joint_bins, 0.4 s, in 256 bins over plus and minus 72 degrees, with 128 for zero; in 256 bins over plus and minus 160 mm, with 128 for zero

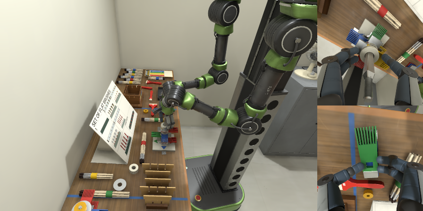R joints -8 -16 105 -40 -95 -82, 348 -256 23, -1 0 -100, 3 100 0, 25, tips 0 -21 129, 12 21 130, -12 21 130. L joints -21 -4 115 30 -84 133, 426 26 153, 0 0 -100, 29 -96 0, 53, tips 0 36 145, 12 -34 147, -12 -34 147. Torso joints 723. Base. Camera 640 737 808, -19 -79 -59, -98 21 4

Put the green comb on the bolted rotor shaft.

128 128 129 128 127 128 21 128 130 127 128 126 127 128 126 127 128 128 128 128 128 128 109 128 128 128 128 128 128 128 128 128 128 128 128 128
